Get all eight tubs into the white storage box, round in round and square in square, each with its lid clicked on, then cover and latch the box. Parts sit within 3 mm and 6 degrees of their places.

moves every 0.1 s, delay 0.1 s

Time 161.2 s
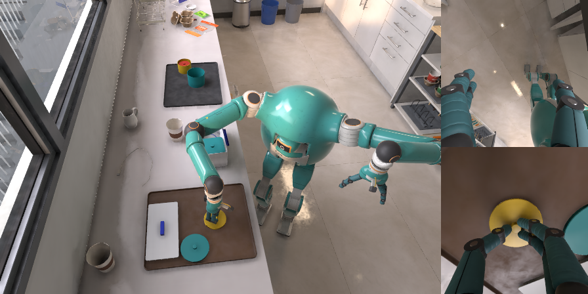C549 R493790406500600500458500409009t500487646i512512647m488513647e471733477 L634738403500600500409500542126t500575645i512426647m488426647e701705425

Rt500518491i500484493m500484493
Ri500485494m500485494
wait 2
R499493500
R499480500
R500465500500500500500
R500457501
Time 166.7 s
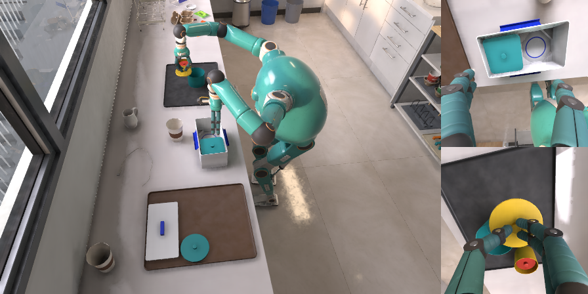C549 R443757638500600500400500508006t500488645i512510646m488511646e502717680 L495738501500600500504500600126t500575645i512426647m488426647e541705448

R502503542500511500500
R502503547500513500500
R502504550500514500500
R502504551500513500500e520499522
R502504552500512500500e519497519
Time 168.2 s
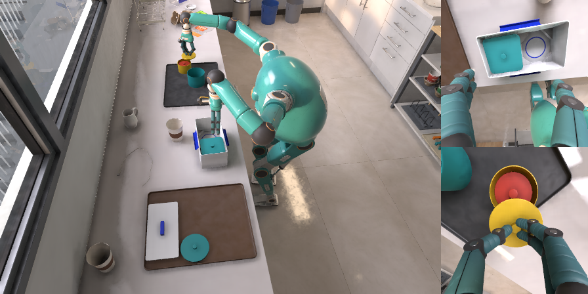C549 R446770699500600500418500557006t500488645i512510646m488511646e519722701 L495738501500600500504500600126t500575645i512426647m488426647e541705448

hold
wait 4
R500500499
hold
hold
hold
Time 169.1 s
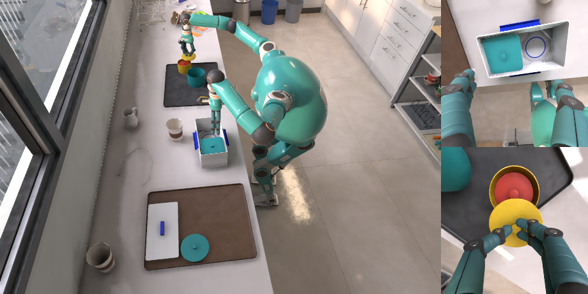C549 R446770698500600500417500556006t500488645i512510646m488511646e519722701 L495738501500600500504500600126t500575645i512426647m488426647e541705448

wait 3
R494500492
R489500484
R485500479
R485500478
R489504483e490500490
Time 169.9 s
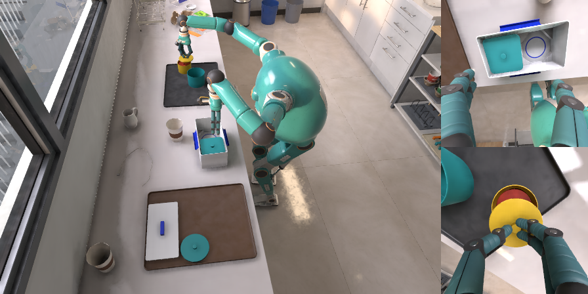C549 R440770690500600500417500556006t500488645i512510646m488511646e513723696 L495738501500600500504500600126t500575645i512426647m488426647e541705448

R493507490e494499494
R497507496
R499506499
hold
hold
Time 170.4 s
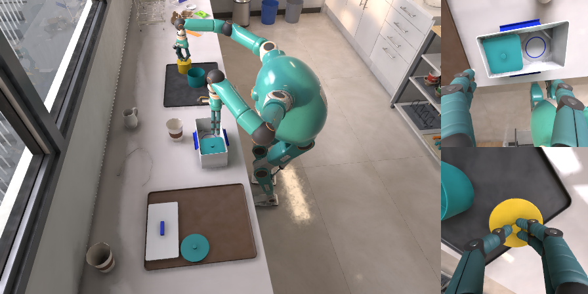C549 R438773687500600500417500556006t500488645i512510646m488511646e512723694 L495738501500600500504500600126t500575645i512426647m488426647e541705448

hold
R500502500
R500505500
R500507500
R500508500
R500508500
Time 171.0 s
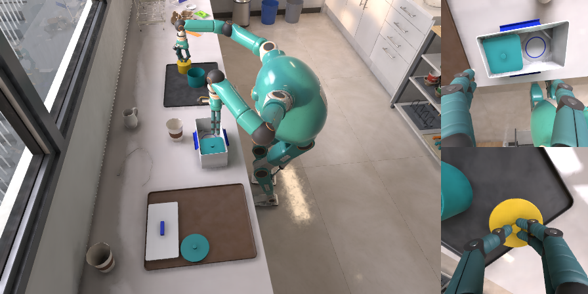C549 R438775687500600500417500556006t500488645i512510646m488511646e512724694 L495738501500600500504500600126t500575645i512426647m488426647e541705448

R500511500
R500511500
R500511500t500517492i500487495
R500512500
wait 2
R500501500
R500489500
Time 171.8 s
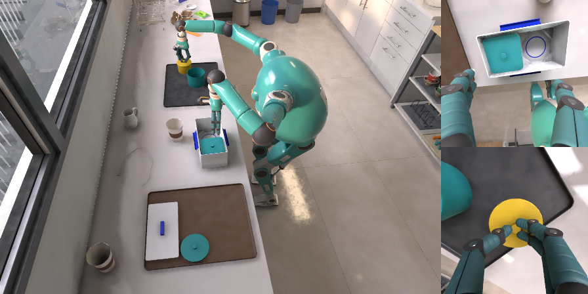C549 R438775687499600500417499556006t500488645i512510646m488511646e512725695 L495738501500600500504500600126t500575645i512426647m488426647e541705448

R500472500
R502458499
R509454493500498500500
R516457487500494500500
R524464480500489500500
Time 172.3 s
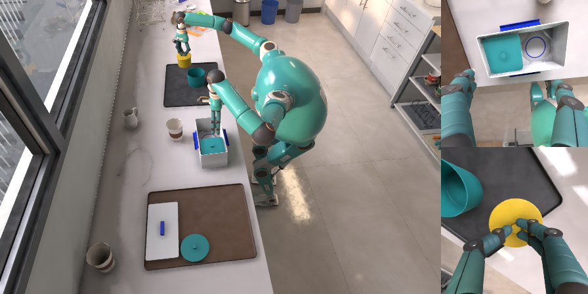C549 R440760686500600500417500556006t500488645i512510646m488511646e512718693 L495738501500600500504500600126t500575645i512426647m488426647e541705448

R531471474500485500500e517485512
R534476471500484500500e518486512
R534481471500485499500e518486510
R528494476500488499500e514491508
R520507483499492499500
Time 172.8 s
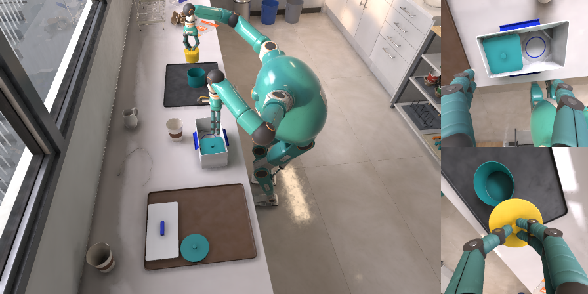C549 R456744673499600500405499533006t500488645i512510646m488511646e521711699 L495738501500600500504500600126t500575645i512426647m488426647e541705448

R510514491499496499500
R503513497
R500509499
R500505500
hold
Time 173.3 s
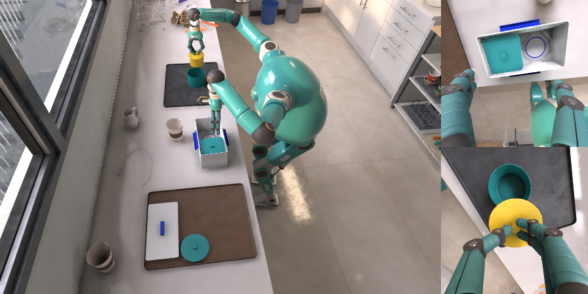C549 R461749668500600500403500525006t500488645i512510646m488511646e524712702 L495738501500600500504500600126t500575645i512426647m488426647e541705448

hold
hold
R499501489
R497502478
R496503467i500486493
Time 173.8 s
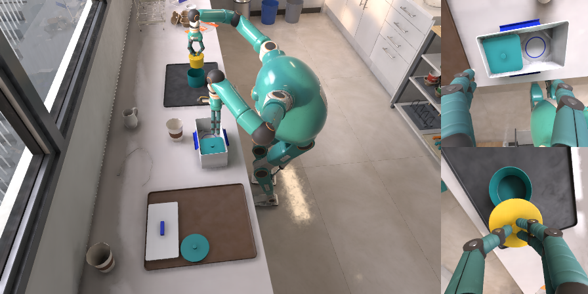C549 R461750665500600500403500525006t500488645i512510647m488511646e524712702 L495738501500600500504500600126t500575645i512426647m488426647e541705448

R496506463
R497518474
R499529488e496508499
R500535497e502508504
R500535500e502511505
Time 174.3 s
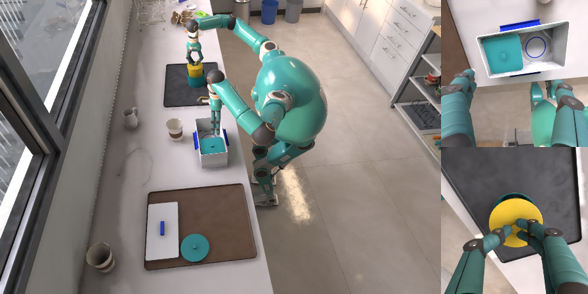C549 R459760652500600500403500525006t500488645i512510646m488511646e517714697 L495738501500600500504500600126t500575645i512426647m488426647e541705448

R500532500
R500527500
R500519500
R500511501
R500506500
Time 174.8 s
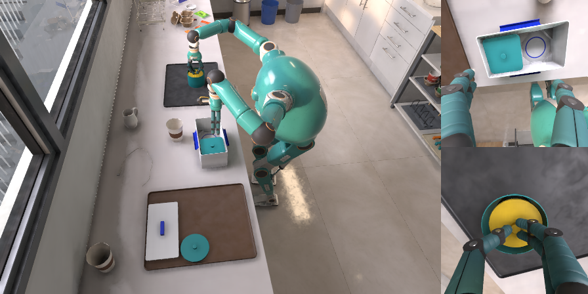C549 R459774652500600500403500525006t500488645i512510646m488511646e517720699 L495738501500600500504500600126t500575645i512426647m488426647e541705448

R500504500
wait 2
R500501500
R500499500
R501498500
hold
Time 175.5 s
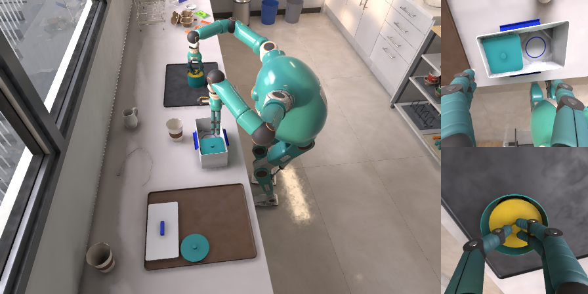C549 R459774652500600500403500525005t500488645i512510646m488511646e517720699 L495738501500600500504500600126t500575645i512426647m488426647e541705448

hold
R500501500
R500502500
R500503500
R500503500
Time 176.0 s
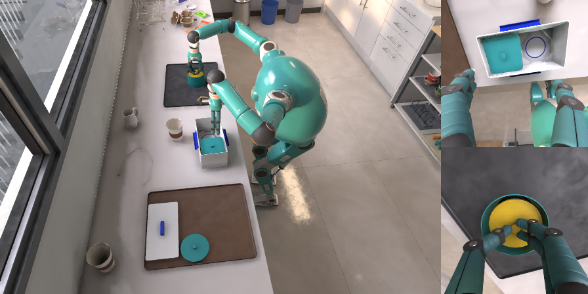C549 R460774652500600500403500525006t500488645i512510646m488511646e518720699 L495738501500600500504500600126t500575645i512426647m488426647e541705448

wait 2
R500502500t500509496i500493497m500493497
R500500500t500501500i500499500m500499500
Rt500498500i500501500m500502500
R500500500t500497500i500502500m500503500
R500499500t500497500i500504500m500504500
R500498500t500493500i500509500m500508500
R499495500i500510500m500509500
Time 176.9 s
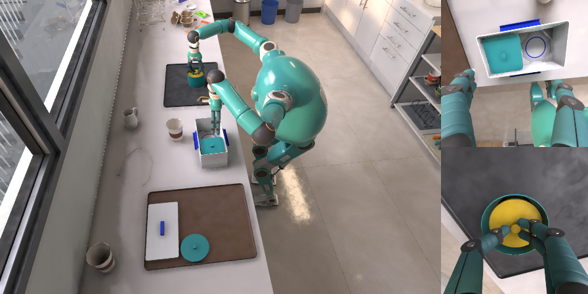C549 R459774652500600500403500525013t500484645i512514646m488514646e517720699 L495738501500600500504500600126t500575645i512426647m488426647e541705448

R499492500i500507500m500506500
R500484500i500503500
R500476500
R500470501
R500471500
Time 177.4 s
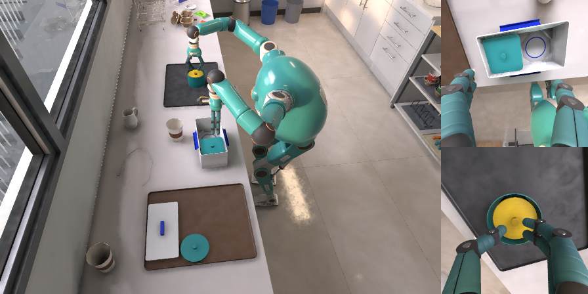C549 R459763652500600500403500525026t500478645i512521647m488521646e517717698 L495738501500600500504500600126t500575645i512426647m488426647e541705448

R500482500
R500494500
hold
hold
B501501502
B503504508
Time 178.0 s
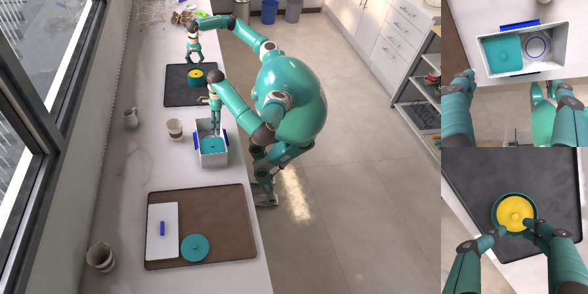C549 R459759652500600500403500525026t500478645i512521647m488521646e517715697 L495738501500600500504500600126t500575645i512426647m488426647e541705448

B505507517
B508511525
B510515534
B513519542
B515522549
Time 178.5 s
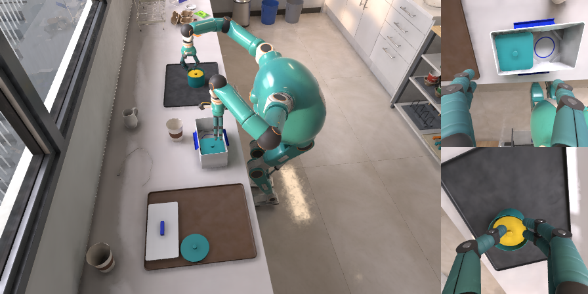C549 R451759638500600499402500518026t500478645i512521647m488521646e505715687 L497738490500600500497500600126t500575645i512426647m488426647e547705441

B517525555
B518527562
B520530567
B521532572
B522534575
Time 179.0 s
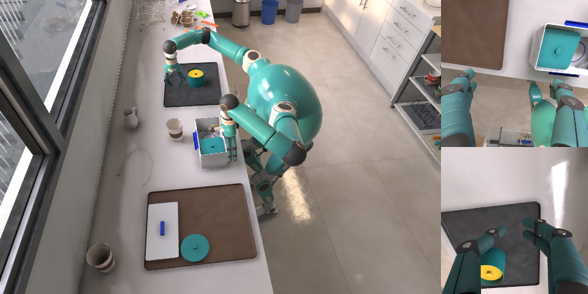C549 R432759592500600500400500496026t500478645i512521647m488521646e474715652 L510738458500600500475500597126t500575645i512426647m488426647e569705421

B523535578
B523536580
B523537582
B524537581
B523536580
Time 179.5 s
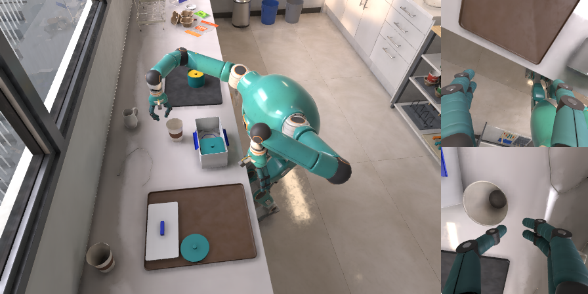C549 R423759525500600500406500467026t500478645i512521647m488521646e445715594 L537738420500600500447500585126t500575645i512426647m488426647e605705402

B523535578
B522534575
B521532571
B519530567
B518527561
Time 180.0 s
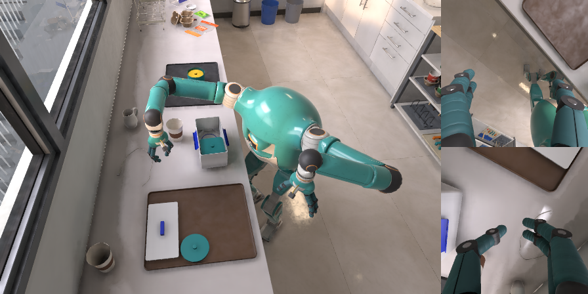C549 R434759459500600500419500441026t500478645i512521647m488521646e435715533 L574738392500600500425500566126t500575645i512426647m488426647e644705395

B516524555
B515521548
B513518541
B510514532
B507510524
